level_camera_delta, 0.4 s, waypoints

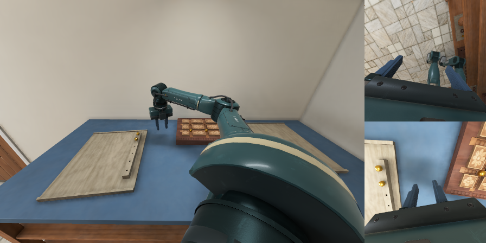R -112 374 591, -4 99 10, 93 -1 37, 36. L -379 324 -179, -1 100 0, 54 1 84, 110. Base. Head -57 30. Camera 472, 0 50 87, 100 0 0

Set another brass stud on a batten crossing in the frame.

R359513458510500504500 L500500500 B500500500 E501500
